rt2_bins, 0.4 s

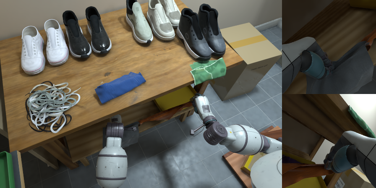R 728 -189 571, 65 -23 -72, 68 -25 69, 0, tips 21 50 154, 30 61 154, 9 60 154. L 832 243 380, -6 0 -100, -98 18 5, 0, tips 19 -51 153, 31 -60 154, 7 -61 153. Base. Camera 342 344 1495, 50 -25 -83, -43 -90 1

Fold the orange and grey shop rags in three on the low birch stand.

0 128 120 129 128 128 128 255 128 128 128 128 127 128 128 128 128 128 128 128 128 128 128 255 128 128 128 128 128 128 128 128 128 128 128 128
